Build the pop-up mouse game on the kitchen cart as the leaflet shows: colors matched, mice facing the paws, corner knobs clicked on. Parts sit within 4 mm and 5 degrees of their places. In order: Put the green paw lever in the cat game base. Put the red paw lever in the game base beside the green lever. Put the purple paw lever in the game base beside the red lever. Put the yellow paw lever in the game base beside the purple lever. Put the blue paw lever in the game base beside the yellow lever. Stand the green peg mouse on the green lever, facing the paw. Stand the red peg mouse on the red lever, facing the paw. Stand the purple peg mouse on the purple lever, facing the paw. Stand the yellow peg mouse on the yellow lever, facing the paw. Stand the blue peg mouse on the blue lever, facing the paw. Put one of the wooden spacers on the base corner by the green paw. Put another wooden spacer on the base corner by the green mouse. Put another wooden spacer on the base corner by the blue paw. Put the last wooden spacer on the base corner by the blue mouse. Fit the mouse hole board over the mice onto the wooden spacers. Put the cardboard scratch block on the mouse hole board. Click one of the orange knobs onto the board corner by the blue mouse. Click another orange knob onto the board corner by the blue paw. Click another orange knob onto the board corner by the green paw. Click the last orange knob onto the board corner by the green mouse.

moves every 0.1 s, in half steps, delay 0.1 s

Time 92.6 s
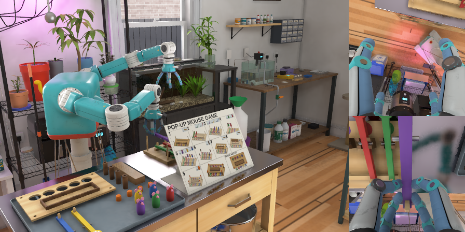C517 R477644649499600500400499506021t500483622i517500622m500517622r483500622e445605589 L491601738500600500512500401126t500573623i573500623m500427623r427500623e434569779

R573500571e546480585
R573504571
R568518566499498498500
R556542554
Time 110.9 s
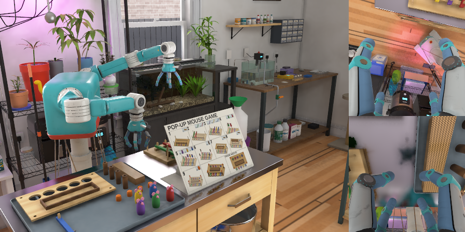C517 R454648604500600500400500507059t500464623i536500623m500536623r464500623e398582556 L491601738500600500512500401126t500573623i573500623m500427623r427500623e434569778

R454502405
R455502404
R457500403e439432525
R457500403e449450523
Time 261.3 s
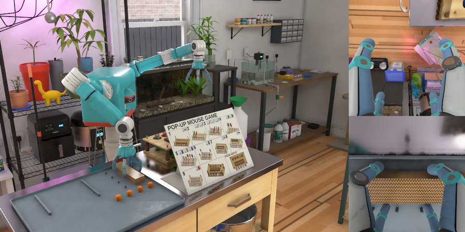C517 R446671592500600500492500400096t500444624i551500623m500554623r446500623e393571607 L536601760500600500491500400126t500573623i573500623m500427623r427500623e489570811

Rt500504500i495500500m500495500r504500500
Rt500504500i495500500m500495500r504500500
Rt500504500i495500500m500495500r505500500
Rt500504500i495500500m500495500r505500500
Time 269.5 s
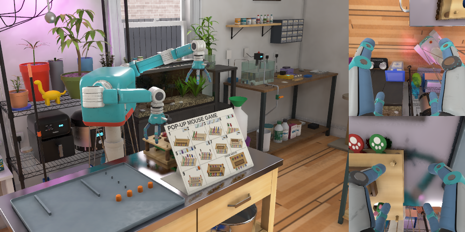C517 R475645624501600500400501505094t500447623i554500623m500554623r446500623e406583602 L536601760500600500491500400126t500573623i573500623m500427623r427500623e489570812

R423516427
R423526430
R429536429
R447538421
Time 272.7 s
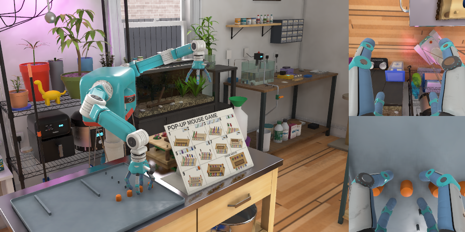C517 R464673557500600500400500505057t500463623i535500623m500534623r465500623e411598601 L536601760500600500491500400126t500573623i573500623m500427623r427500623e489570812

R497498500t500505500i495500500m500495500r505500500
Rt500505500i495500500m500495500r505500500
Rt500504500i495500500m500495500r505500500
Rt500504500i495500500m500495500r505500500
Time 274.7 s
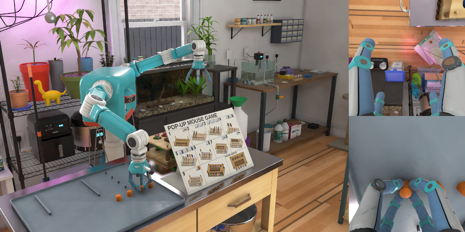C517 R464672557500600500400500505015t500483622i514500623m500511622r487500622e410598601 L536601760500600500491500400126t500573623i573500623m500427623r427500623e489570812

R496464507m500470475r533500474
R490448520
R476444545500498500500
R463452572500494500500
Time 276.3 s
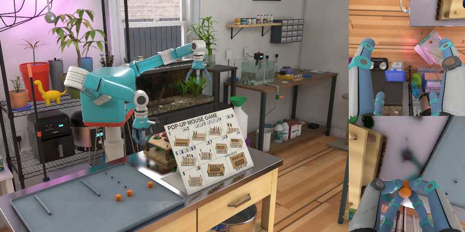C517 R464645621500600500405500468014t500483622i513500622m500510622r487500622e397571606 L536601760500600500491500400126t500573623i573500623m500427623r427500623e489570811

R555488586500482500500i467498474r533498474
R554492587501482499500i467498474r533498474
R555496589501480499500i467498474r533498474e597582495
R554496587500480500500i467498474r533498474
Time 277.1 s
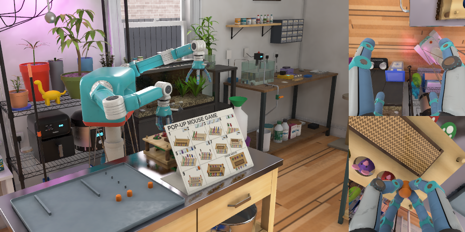C517 R489643659500600500418500443014t500482622i513500622m500510622r487500622e439603609 L536601760500600500491500400126t500573623i573500623m500427623r427500623e489570812

R552496589500486500500i467497474r533497474e590508555
R552498586500488500500i467497474r533497474e582492559
R552498586501488499500i467497474r533497474
R551498588501490499500i467497474r533497475
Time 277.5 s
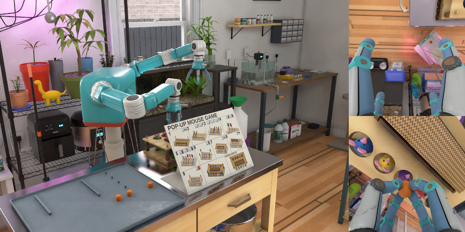C517 R501643679500600500424500435014t500482622i513500622m500510622r487500622e458604623 L536601760500600500491500400126t500573623i573500623m500427623r427500623e489570811

R551498588i467497474r533497475e565488574
R554498587i467497474r533497474e559482576
R552500583i467497474m500472478r533497474e555492583
R547504579499500499500i467497474r533497474
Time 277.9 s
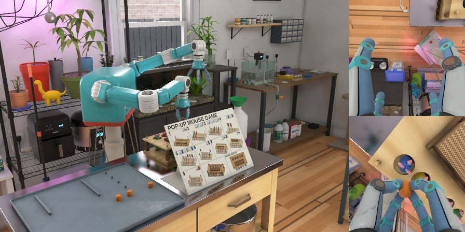C517 R513644698499600500425500433014t500483622i513500622m500510622r487500622e471602640 L536601760500600500491500400126t500573623i573500623m500427623r427500623e489569812

R536508562i467497474r533497474
R522514541i467497474m500472479r533497475
R510508519i467497474r533497475
Rt500526482i467497474r533497474
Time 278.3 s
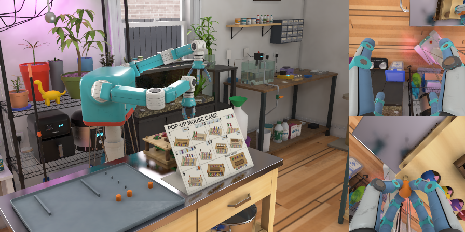C517 R520646708499600499425499433015t500483622i513500622m500510622r487500622e476603651 L536601760500600500491500400126t500573623i573500623m500427623r427500623e489569812

R497498500501500499500i467496474r533496474
R497498500i467496474r533496474
Ri467496474r533496474
R497500497501500499500i467496474r533496474
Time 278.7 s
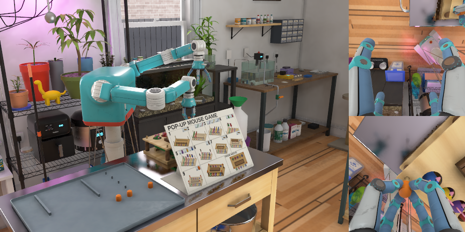C517 R520646708500600500425500433014t500483622i513500622m500510622r487500622e476603651 L536601760500600500491500400126t500573623i573500623m500427623r427500623e489569812

R497504495501500496500i467496474r533496474
R497510495501500496500i467496474r533496475
R499514499i467496474m500473480r533496475
R499512501i467496474r533496474
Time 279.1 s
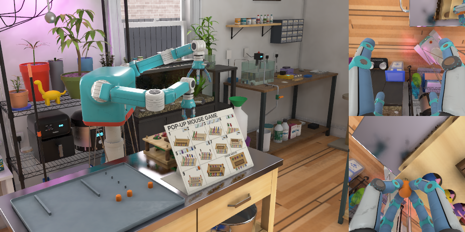C517 R520649707502600501425502434014t500483622i513500622m500510622r487500622e475604649 L536601760500600500491500400126t500573623i573500623m500427623r427500623e489569812

R499508501i467496474r533496474
R497506500i467496474r533496474
R497506500i467496474r533496474
Ri467496474r533496474
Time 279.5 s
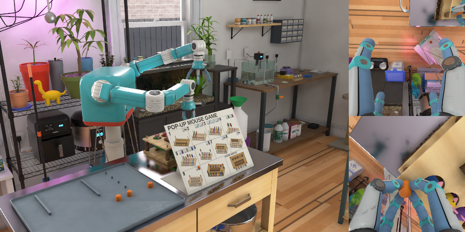C517 R520651707502600501425502433014t500483622i513500622m500511622r487500622e475605649 L536601760500600500491500400126t500573623i573500623m500427623r427500623e489569812

Ri467496474r533496475
Ri467496474r533496475
Ri467496474m500473481r533496475
R499498499i467496474r533496475
R499502499i467496474r533496475
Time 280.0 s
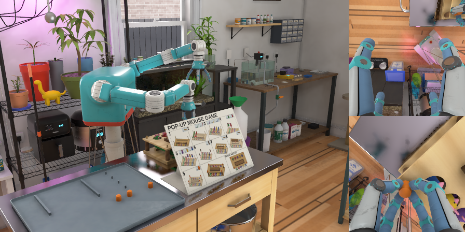C517 R520651707502600501425502433015t500483622i513500622m500511622r487500622e475605649 L536601760500600500491500400126t500573623i573500623m500427623r427500623e489569812

R497506500i467496474r533496475
R497510500i467496474r533496475
R497512500i467496474r533496475
R497512500i467496474r533495475
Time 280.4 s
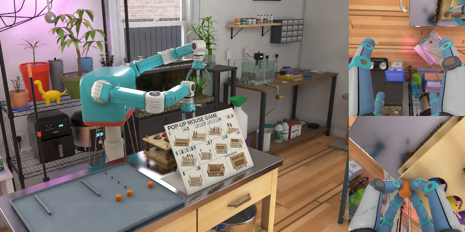C517 R520653707503600501425502433014t500483622i513500622m500511622r487500622e475606649 L536601760500600500491500400126t500573623i573500623m500427623r427500623e489569812

R497518500t500526482i467496474r533495475
Ri467495474m500474481r533495475
Ri467495474r533495475
Rt500524485m500469474r533500474
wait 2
R499510501
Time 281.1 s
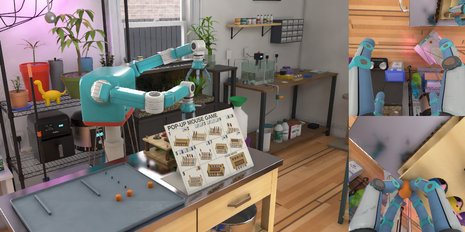C517 R519654707503600501425503433014t500482622i513500622m500510621r487500622e475607649 L536601760500600500491500400126t500573623i573500623m500427623r427500623e489569812

R499504501500500500500
R500498500
R500492500m500470476
hold
R499492501
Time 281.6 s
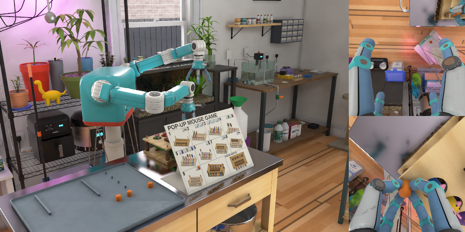C517 R519653707503600501425503433014t500482622i513500622m500510621r487500622e475606648 L536601760500600500491500400126t500573623i573500623m500427623r427500623e489569812

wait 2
R500494500t500513493i481500489m500483490r519500489
R500496500t500499500i499500500m500499500r501500500
R497498500t500498500i501500500m500501500r499500500
R497494497t500498500i502500500m500502500r498500500
R492476488t500497500i503500499m500503499r497500499
R483456474t500493500i510500500m500512500r490500500
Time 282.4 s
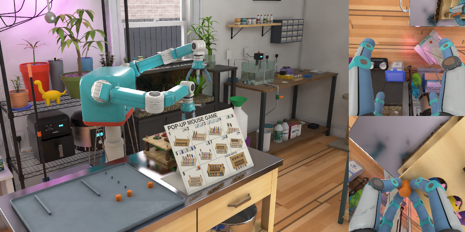C517 R519652706503600501425503433021t500478623i516500623m500512622r483500623e475605647 L536601760500600500491500400126t500573623i573500623m500427623r427500623e489569812

R466458448500504500500t500484499i517500500m500520500r482500499
R451472425501508501500t500486499m500518501r485500500
R446486413500512503500t500494500i510500500r490500500
R445492411499514501500t500501501m500506501
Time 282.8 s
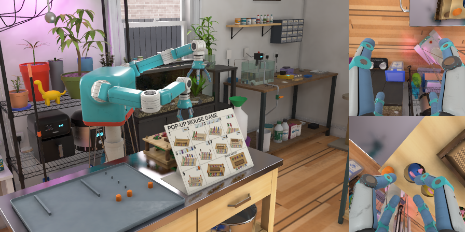C517 R512645694503600502423503437053t500464622i530500623m500530622r469500623e466602633 L536601760500600500491500400126t500573623i573500623m500427623r427500623e489569812

R444496413499516501500
R445496411501516501500i501500500
R446496413501516501500t500501500
R445498411499518501500
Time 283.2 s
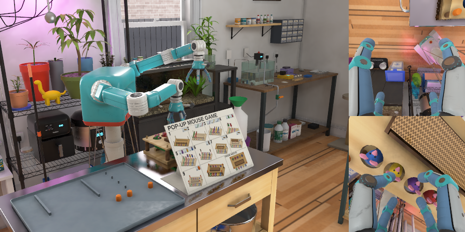C517 R500645674503600501416503446054t500466624i533500623m500533623r467500623e450600616 L536601760500600500491500400126t500573623i573500623m500427623r427500623e489569812

R444498413499520501500
R446498413500520503500
R445498411500520503500
R446498413500520500500
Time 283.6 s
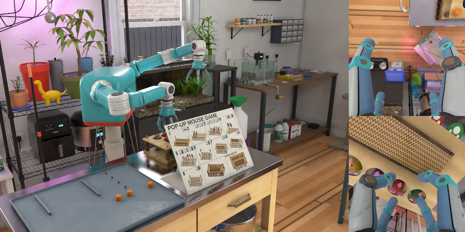C517 R488645654502600501409502460054t500466623i533500623m500533623r466500623e430594605 L536601760500600500491500400126t500573623i573500623m500427623r427500623e489569812

R446498413500520500500
R446496413500520503500
R445496411500520503500
R445498411499520501500
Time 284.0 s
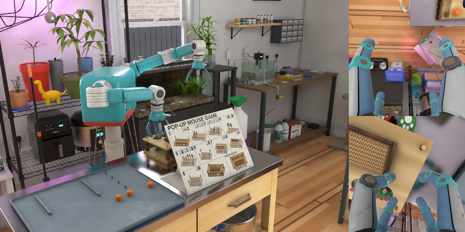C517 R476645635501600501403501474054t500466623i533500623m500533623r466500623e409582602 L536601760500600500491500400126t500573623i573500623m500427623r427500623e489569812

R446506413499520501500
R447514415500518500500
R448524417500518500500
R448532417499518501500
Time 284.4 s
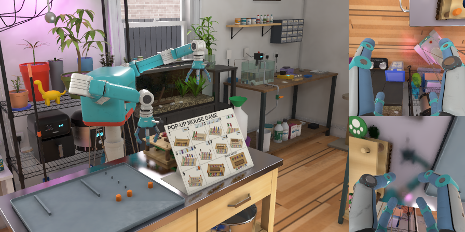C517 R464647616501600500401501489054t500466623i533500623m500533623r466500623e395570606 L536601760500600500491500400126t500573623i573500623m500427623r427500623e489569812

R451538419499516501500e477486511
R458540418500514500500e486500504
R483534413500512500500
R510528407499510501500
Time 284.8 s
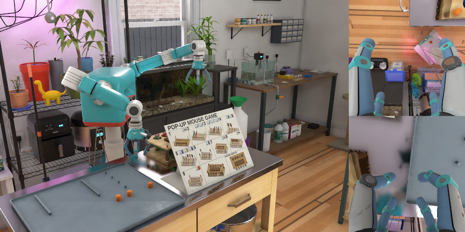C517 R455656597501600500400500501054t500466623i533500623m500533623r466500623e392570607 L536601760500600500491500400126t500573623i573500623m500427623r427500623e489570812

R533524412499508501500
R550516416
R560512420
R560514423
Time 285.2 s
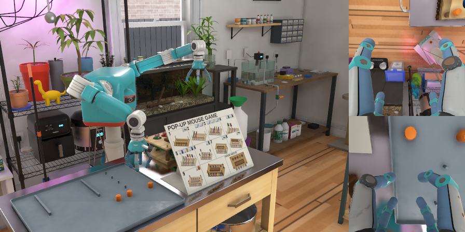C517 R464661578500600501400500505054t500466623i533500623m500533623r466500623e403583602 L536601760500600500491500400126t500573623i573500623m500427623r427500623e489570812

R550518437
R537520455
R518512476
hold
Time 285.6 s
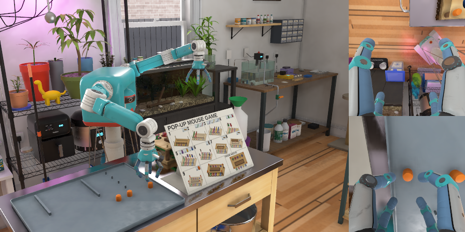C517 R474665566500600501400500505054t500466623i533500623m500533623r466500623e414594601 L536601760500600500491500400126t500573623i573500623m500427623r427500623e489570812

hold
hold
R500504500t500505500i496500500m500496500r504500500
R500512500m500495500
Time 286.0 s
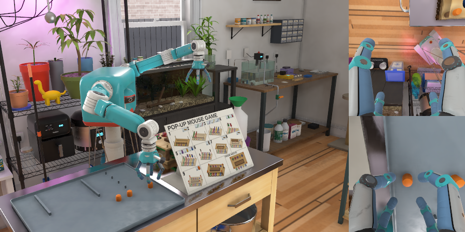C517 R474666565500600500400500505053t500467623i533500623m500533623r467500623e414594601 L536601760500600500491500400126t500573623i573500623m500427623r427500623e489570812

R499516499t500506500i496500500m500495500r504500500
R497514500t500506500i496500500m500495500r504500500
R497514500t500506500i496500500m500495500r504500500
R497514500t500506500i496500500m500495500r504500500
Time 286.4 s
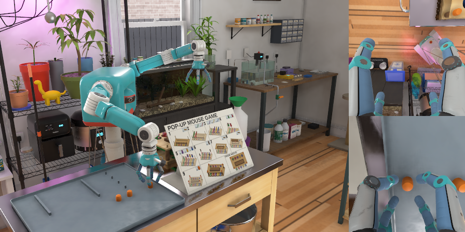C517 R474669565500600500400500505040t500474623i528500623m500528623r471500623e415596601 L536601760500600500491500400126t500573623i573500623m500427623r427500623e489570812

R499514499t500506500i496500500m500495500r504500500
R500514500t500506500i496500500m500495500r504500500
R499508501t500506500i496500500m500495500r504500500
Rt500506500i496500500m500495500r504500500
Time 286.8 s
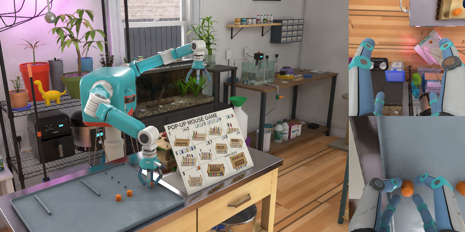C517 R474673565500600500400500505027t500482623i524500623m500522623r476500623e415598601 L536601760500600500491500400126t500573623i573500623m500427623r427500623e489570812

R497496500t500506500i496500500m500495500r504500500
Rt500506500i496500500m500494500r504500500
Rt500502499i496500500m500499499r504500500
Rt500500499i495500500m500499499r504500500
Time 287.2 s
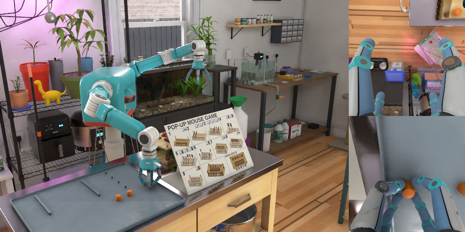C517 R474673565500600500400500505018t500487624i520500623m500518624r480500623e415597601 L536601760500600500491500400126t500573623i573500623m500427623r427500623e489570812

Ri495500500r504500500
Ri495500500r505500500
Ri501500500r505500500
R499496501t500502499i498500499m500498499r501500499
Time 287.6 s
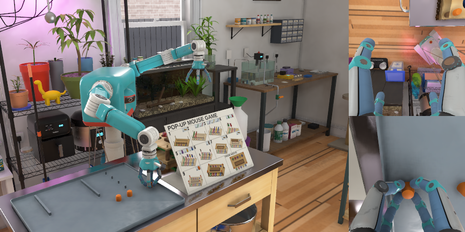C517 R474673565500600500400500505019t500486623i516500624m500519623r484500623e415597601 L536601760500600500491500400126t500573623i573500623m500427623r427500623e489570812

R499490501t500511494i484500491m500484492r514500492
R497482500t500519488i471500481m500472482r526500482
R492462506t500518489i473500483m500474484r525500484
R483444519i474500483m500474484
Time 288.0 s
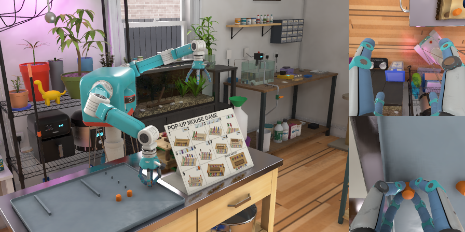C517 R474671565500600500400500505015t500488622i514500622m500516622r486500622e414595601 L536601760500600500491500400126t500573623i573500623m500427623r427500623e489570812

R463442542500496500500i474500483r524500484
R442454563500492500500t500518489i473500482m500473483r525500483
R430468577500490500500t500519487i471500480m500472481r527500481
R426478581501488501500t500521485i469500476m500469478r530500478
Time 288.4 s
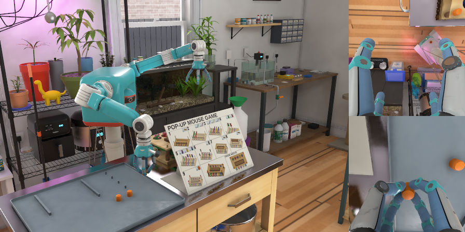C517 R464660576500600499400500501014t500489622i514500622m500516622r486500622e400579603 L536601760500600500491500400126t500573623i573500623m500427623r427500623e489570811

R429484581503486500500t500523484i467500474m500467476r532500476
R434484581503484500500
R461474586503482500500
R496464590501482501500r531500476
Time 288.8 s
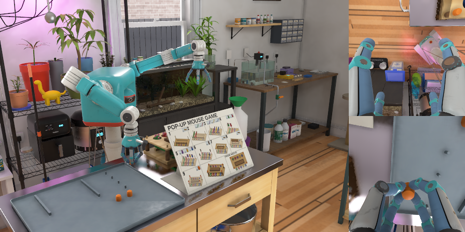C517 R450656594500600500400500490014t500489622i514500622m500516622r487500622e390564610 L536601760500600500491500400126t500573623i573500623m500427623r427500623e489570811

R535458581500480500500
R564458570500480500500
R576462562501480501500
R582466559503480500500
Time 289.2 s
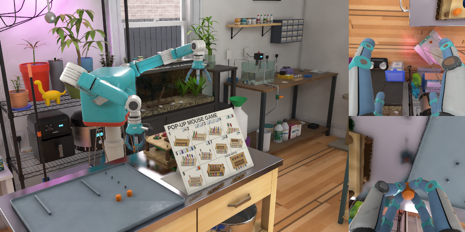C517 R459648611500600499403500475014t500489622i514500622m500516622r487500622e394569607 L536601760500600500491500400126t500573623i573500623m500427623r427500623e489570812

R583474563501478499500
R585484564500478500500e588578476
R586490566500480500500e603574489
R586494566499480499500e603572501
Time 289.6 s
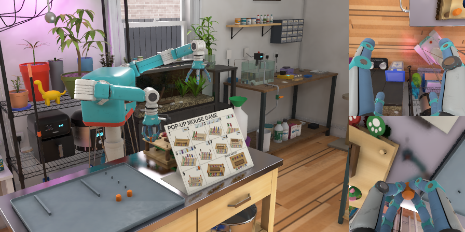C517 R478643625500600500409500460014t500489622i514500622m500516622r487500622e413585602 L536601760500600500491500400126t500573623i573500623m500427623r427500623e489570812

R585498564500480500500e607564515
R585498564500480500500
R586498566500482497500
R585498564500482497500
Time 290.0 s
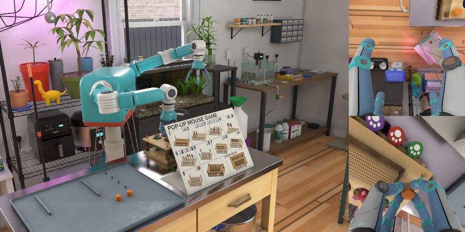C517 R497643639499600500416499446014t500489622i514500622m500516622r487500622e436597608 L536601760500600500491500400126t500573623i573500623m500427623r427500623e489570812

R582498564500484500500
R583496566500486500500
R585498564499486499500
R585498564499488499500
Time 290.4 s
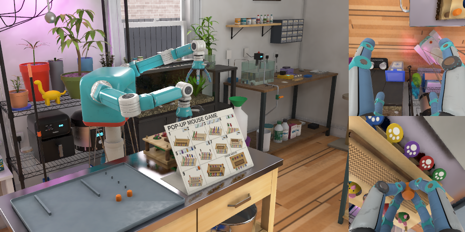C517 R516643653499600500423499437014t500489622i514500622m500516622r487500622e456602621 L536601760500600500491500400126t500573623i573500623m500427623r427500623e489570812

R583498566
R582498564500498497500
R582498562
R579502559
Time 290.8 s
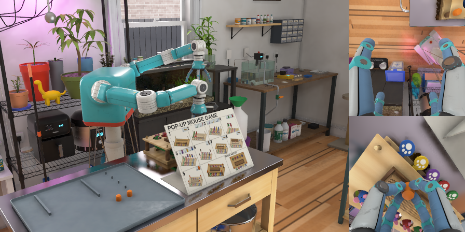C517 R535644668499600500426499433014t500489622i514500622m500516622r487500622e472601641 L536601760500600500491500400126t500573623i573500623m500427623r427500623e489570812

R560510547
R540514530
R521508513
R504500504
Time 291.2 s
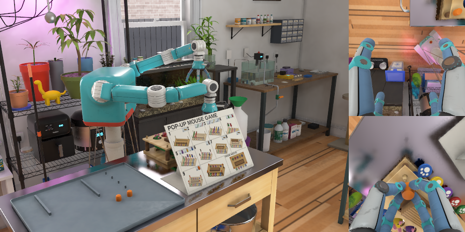C517 R548646677499600500425500433014t500489622i514500622m500516622r487500622e479600657 L536601760500600500491500400126t500573623i573500623m500427623r427500623e489570812

Rm501467476
Rm501467476
Rm501467476
Rm501467476
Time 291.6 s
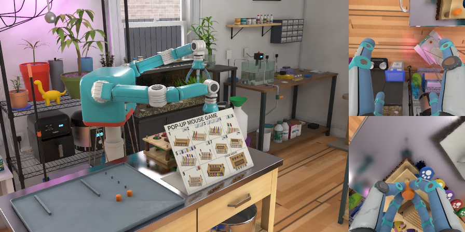C517 R548646677500600500425500433014t500489622i514500622m500516622r487500622e478600657 L536601760500600500491500400126t500573623i573500623m500427623r427500623e489570812

R497500500m501467476
R499502501501500501500m501467476
R499506501m501467476
R497510503500500503500m502467476
R496512502m502467476
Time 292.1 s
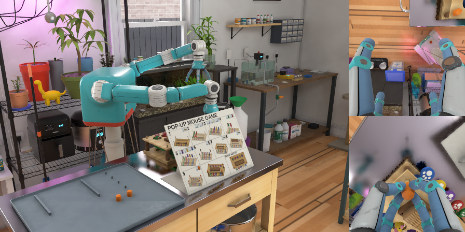C517 R548648677499600501425500433014t500489622i514500622m500516622r487500622e479601658 L536601760500600500491500400126t500573623i573500623m500427623r427500623e489570812

R497508500500500500500m502467476
R499506499m502467476
R499506499m502467476
R497506500m502467476
